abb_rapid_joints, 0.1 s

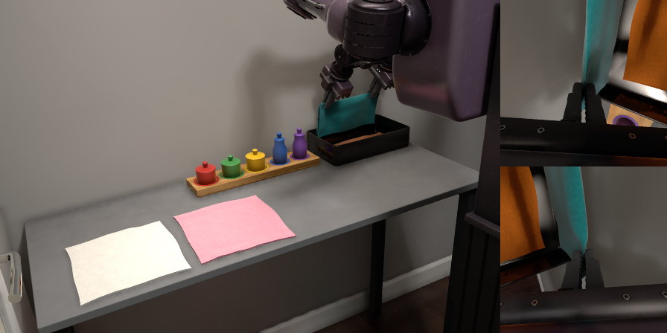R joints 103 46 -125 95 -42 -18 47, 626 -245 163, 54 -1 -84, 84 -1 54, 4. L joints 100 -6 -122 69 -55 -11 78, 627 -60 164, 54 0 -84, -84 0 -54, 4. Torso joints 794. Base. Camera -655 836 646, 83 -39 -41, -45 -89 -7
T_ROB_R: MoveAbsJ [102.9,45.5,-124.5,95.4,-42.3,-18.0,47.1], vmax, fine, tool0;
T_ROB_R: g_MoveTo 4.3;
T_ROB_L: MoveAbsJ [99.8,-6.3,-122.5,69.0,-54.6,-11.3,78.2], vmax, fine, tool0;
T_ROB_L: g_MoveTo 4.5;
Set_torso [793.7];
Set_base [0.0,0.0,0.0];

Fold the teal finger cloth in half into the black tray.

T_ROB_R: MoveAbsJ [98.1,45.1,-122.2,92.5,-40.3,-19.4,44.5], vmax, fine, tool0;
T_ROB_R: g_MoveTo 4.1;
T_ROB_L: MoveAbsJ [96.8,-7.5,-124.0,65.7,-52.5,-12.2,76.9], vmax, fine, tool0;
T_ROB_L: g_MoveTo 4.3;
Set_base [0.2,0.2,0.0];
